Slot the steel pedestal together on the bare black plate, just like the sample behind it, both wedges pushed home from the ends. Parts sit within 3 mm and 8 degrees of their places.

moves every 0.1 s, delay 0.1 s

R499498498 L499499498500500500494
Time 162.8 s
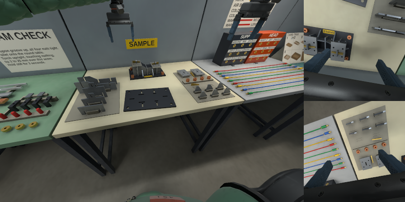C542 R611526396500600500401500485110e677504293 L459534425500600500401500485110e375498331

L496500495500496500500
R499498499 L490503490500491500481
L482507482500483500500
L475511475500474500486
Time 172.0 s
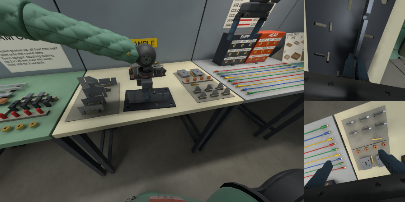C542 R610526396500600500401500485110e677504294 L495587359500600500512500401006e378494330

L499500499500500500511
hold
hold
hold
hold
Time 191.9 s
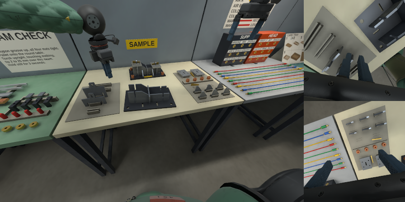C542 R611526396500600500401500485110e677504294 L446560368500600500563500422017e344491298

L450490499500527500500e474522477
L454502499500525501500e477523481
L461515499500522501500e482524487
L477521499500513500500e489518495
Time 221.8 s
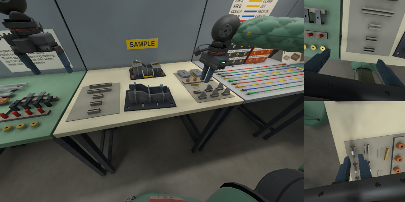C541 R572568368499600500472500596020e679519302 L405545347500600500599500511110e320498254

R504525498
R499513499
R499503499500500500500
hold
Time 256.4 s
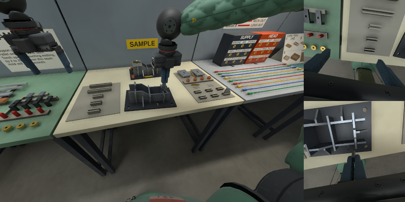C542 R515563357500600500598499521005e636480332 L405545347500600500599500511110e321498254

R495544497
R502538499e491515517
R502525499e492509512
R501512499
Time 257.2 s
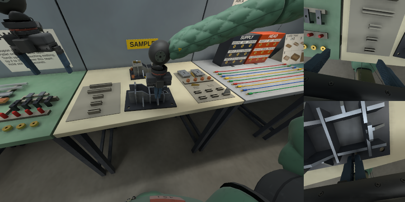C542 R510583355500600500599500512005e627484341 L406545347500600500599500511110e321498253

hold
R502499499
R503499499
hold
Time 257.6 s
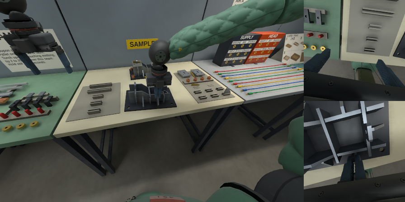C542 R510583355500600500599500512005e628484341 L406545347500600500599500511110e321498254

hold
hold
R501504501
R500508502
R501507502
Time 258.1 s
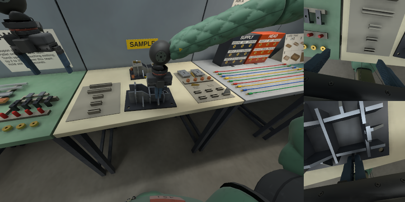C542 R510584356500600500599500512005e628484341 L406545347500600500599500511110e321498254

R502502501
R502501499
R501500499
R501502499
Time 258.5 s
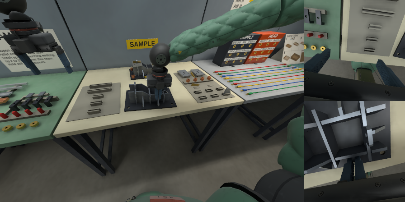C542 R510586356499600500599500512005e628486342 L406545347500600500599500511110e321498254

R501504499
R501503499
hold
R501500499
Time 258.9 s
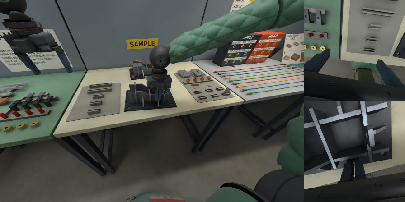C542 R510588356500600500599500512005e627486343 L406545347500600500599500511110e321498254

hold
R501500499500500500512
hold
hold
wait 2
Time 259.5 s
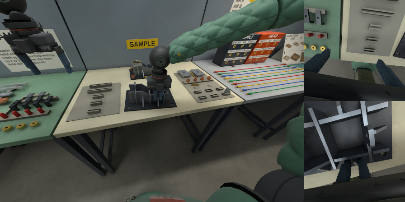C542 R510588356500600500599500512017e627486343 L406545347500600500599500511110e321498254

hold
R501489499
R501477500
R503462500500501500500e505488488
R508453500500503500500e510486482
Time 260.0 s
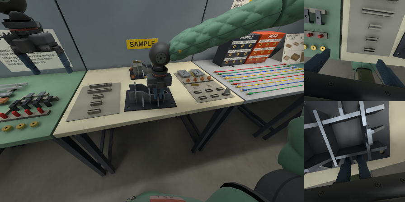C542 R510584356500600500599500512017e628485341 L406545347500600500599500511110e321498253

R523459503500509500500e524494477
R541473507500516500500e537505473
R552487509500520500500e543513471
R556497510500522500500e543518472
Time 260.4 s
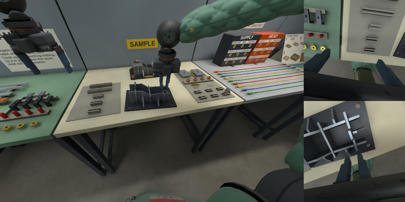C542 R517568358500600500600500503017e640482330 L406545347500600500599500511110e321498254

R555501510500522500500e544530476
R555502509500522500500e545541478
R557503509500523499500e545549478
R556502510500522499500e539547477
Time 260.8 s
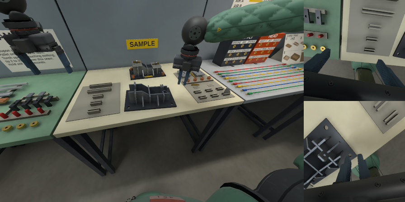C542 R543567362499600500594501467017e660494317 L405545347500600500599500511110e321498254

R557502510500523499500e535541473
R555501509500522499500e530538473
R555501509500522499500e528537472
R555502510500522500500e524534471
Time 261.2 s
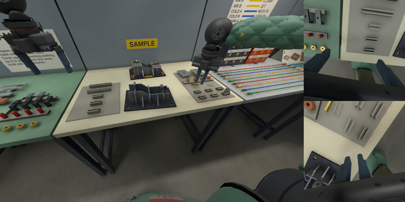C542 R563568366499600500581501441017e676513304 L405545347500600500599500511110e320498254

R555502510500522499500
R555502510500522499500
R554502510500522499500
R555502510500523499503
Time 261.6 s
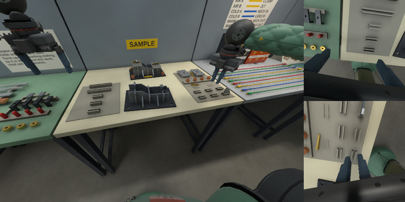C541 R589570371499600500555501416017e686529291 L405545347500600500599500511110e320498254

R553507509500522499500
R547513508500519499500
R528518505500512499500
R510520502500505499503
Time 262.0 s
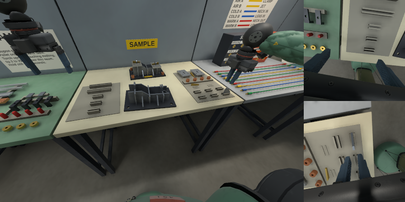C541 R611573375499600500526500403017e691542280 L405545347500600500599500511110e320498254

R501513500501501499503
R499503499501500499503
hold
hold
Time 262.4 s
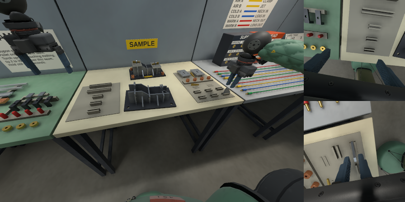C541 R614579376500600500522500402020e692545278 L405545347500600500599500511110e320498254

hold
hold
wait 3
R498498498
R497498498
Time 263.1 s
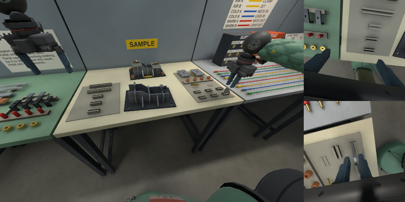C541 R614579376500600500522500402020e692545279 L405545347500600500599500511110e320498254

hold
hold
R499505499
R500512499
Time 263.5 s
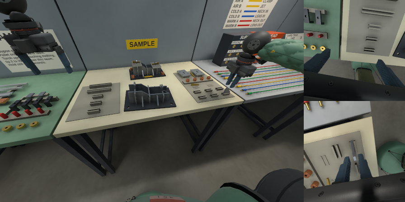C541 R614579376500600500522500402020e692545279 L405545347500600500599500511110e320498254

R500515499500499500500
R499515499
R499508499
R499502499
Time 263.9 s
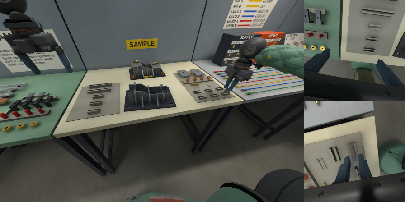C541 R614586376500600500522500403020e692547278 L405545347500600500599500511110e320498254

hold
R499498499500500500480
hold
hold
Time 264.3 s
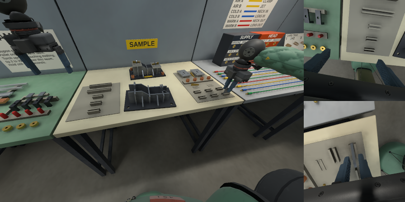C541 R614586376500600500522500403020e692547278 L405545347500600500599500511110e320498254

hold
hold
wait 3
R500488499
R499476499
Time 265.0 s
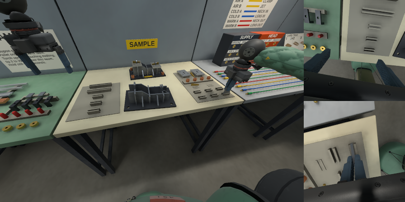C541 R614586376500600500522500403005e692547278 L405545347500600500599500511110e320498254

R493462498500496500500
R484455498500491500500
R469461497500481500500
R455471496500472500500
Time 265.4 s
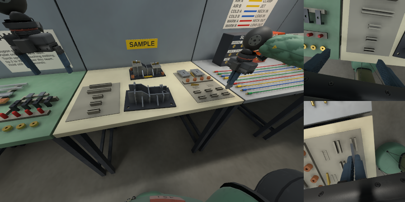C541 R611573376500600500528500404005e691542281 L405545347500600500599500511110e320498254

R446481495500468500500e484464533
R445487494500467500500e481464534
R445489494500466500500e479465535
R445490494500466501500e477468536
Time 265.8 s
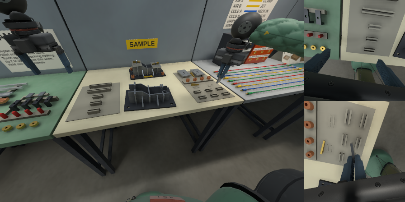C542 R590564374500600500567500426005e685528294 L405545347500600500599500511110e320498254

R444489494500465501500e473468538
R444489494500465501500e469469539
R445490495500466500500e469471538
R444490495500465500500e465472540
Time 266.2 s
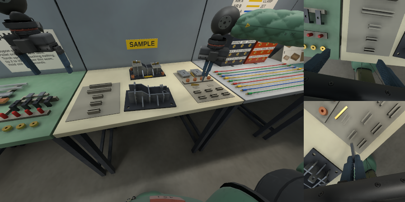C542 R570561373500600500593500462005e675515308 L405545347500600500599500511110e320498254

R444489494500466501500e464475538
R445490494500466501500e462477537
R446490495500466501500e459480537
R445489495500466501500e457483538
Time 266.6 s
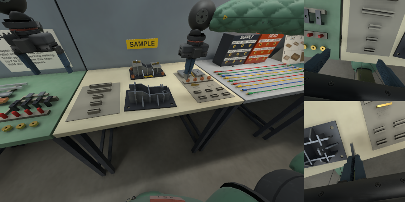C542 R544557370501600500598500518005e660504323 L405545347500600500599500511110e321498254

R446490495500467501500e456485536
R445490495500466501500e453487536
R446490495500466500500e452489534
R446489495500465500500e450492533
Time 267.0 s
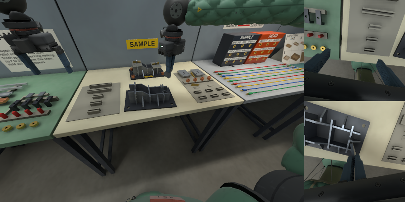C542 R520553368500600500577500564005e642496337 L405545347500600500599500511110e321498254

R446489494500465501500e450496532
R447490494500466501500e450498530
R447492495500466501500e448499528
R448496495500467501500
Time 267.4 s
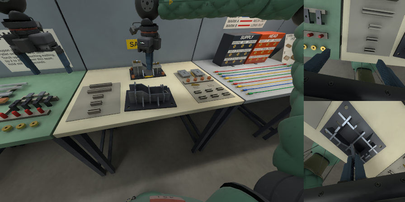C542 R500549367501600499542500591005e622492350 L405545347500600500599500511110e321498253

R454509495500471501500
R463524496500476500500
R480539498500486500500e475522519
R495549499e490524514
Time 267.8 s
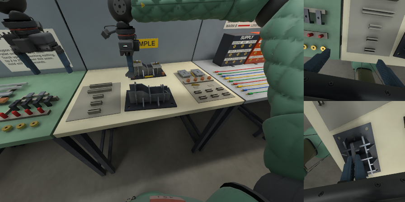C542 R477553365501600499492501600005e603495360 L406545347500600500599500511110e321498254

R502553499e496527513
R502552498501500501500e495527513
R501540499e495524511
R501527499e496518508
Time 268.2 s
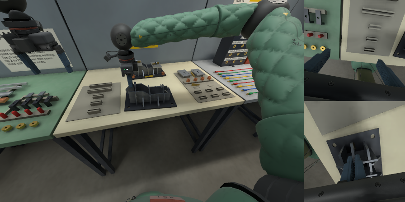C542 R475575365501600500488500599005e600505365 L406545347500600500599500511110e321498253

R501513499e497509504
hold
hold
hold
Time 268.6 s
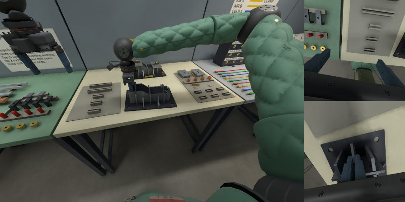C542 R475583365500600500488500599005e600508366 L406545346500600500599500511110e321498253

R501499500
hold
hold
R503500500
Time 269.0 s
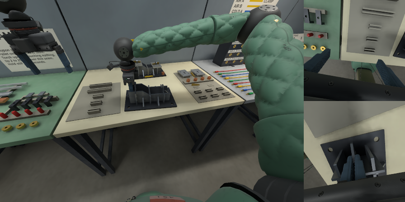C542 R475583365500600500488500599005e599508367 L406545347500600500599500511110e321498253

hold
hold
hold
R502502499
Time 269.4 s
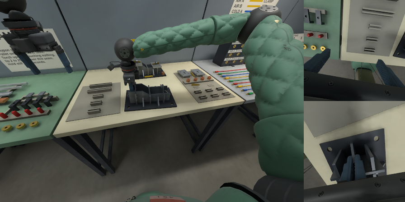C542 R476583365500600500488500599005e600508366 L406545347500600500599500511110e321498253

R503506499
R503505498
R502501498
hold
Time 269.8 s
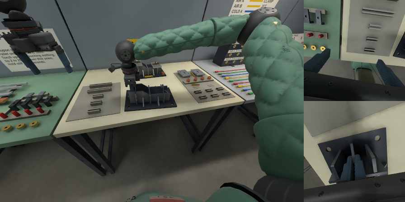C542 R476586365500600500488500599005e600510367 L406545347500600500599500511110e321498253

R501500500
R501502500
R501504499
hold
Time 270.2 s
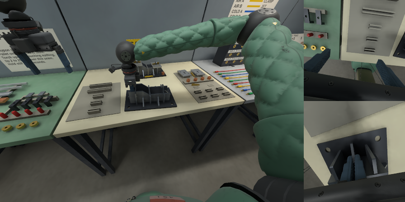C542 R476587365500600500488500599005e601510367 L406545347500600500599500511110e321498253

R501500499
hold
hold
R501500499500500500512
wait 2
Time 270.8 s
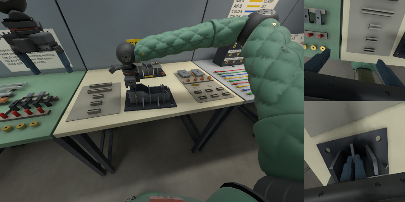C542 R476587365500600500488500599007e601511367 L406545347500600500599500511110e321498253

hold
R501498499
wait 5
R501498498
hold
hold
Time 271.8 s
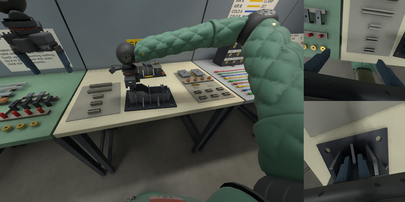C542 R476587365500600500488500599017e600511367 L406545347500600500599500511110e321498253

hold
R501489499
R501478499
R501463500
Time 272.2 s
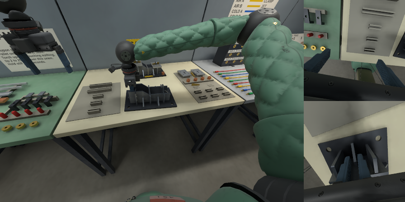C542 R476586364500600500488500599017e601510367 L406545347500600500599500511110e321498253

R501453500e500481493
R501447499e500477491
R504447500500498500503e502480491
R517458507500492500500e514492492
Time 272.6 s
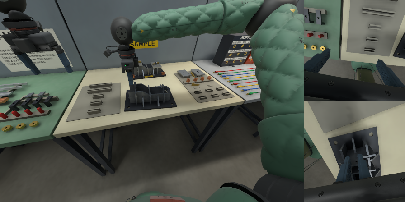C542 R476565365500600500488500599017e602501363 L406545346500600500599500511110e321498253

R532470516500485500504e527504492
R543486521499480500500e536515492
R549498523499477500500
R548505523500477500500
